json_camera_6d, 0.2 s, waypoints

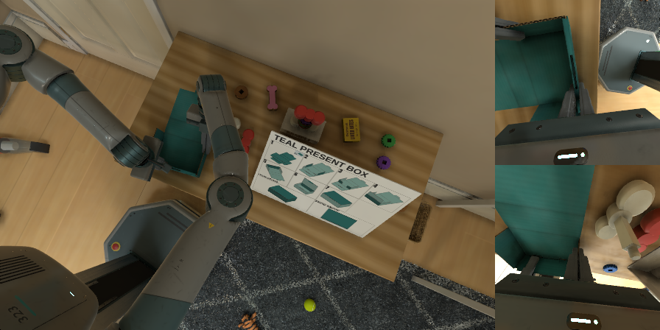R -142 -54 993, -16 62 77, 95 29 -4, 2. L -298 1 999, 3 14 99, -29 95 -13, 9. Base. Camera 1009, -1 -15 -99
{"right": {"position": [-0.142, -0.054, 0.993], "rotation": [0.250, -0.725, 0.641, 0.955, 0.294, -0.039], "gripper": 0.002}, "left": {"position": [-0.298, 0.001, 0.999], "rotation": [0.955, 0.287, -0.069, -0.294, 0.947, -0.130], "gripper": 0.009}, "base": [0.000, 0.000, 0.000]}

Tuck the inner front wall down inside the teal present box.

{"right": {"position": [-0.144, -0.054, 0.996], "rotation": [0.252, -0.729, 0.636, 0.952, 0.304, -0.028], "gripper": 0.000}, "left": {"position": [-0.297, 0.002, 1.011], "rotation": [0.953, 0.297, -0.052, -0.302, 0.944, -0.133], "gripper": 0.007}, "base": [0.000, 0.000, 0.000]}
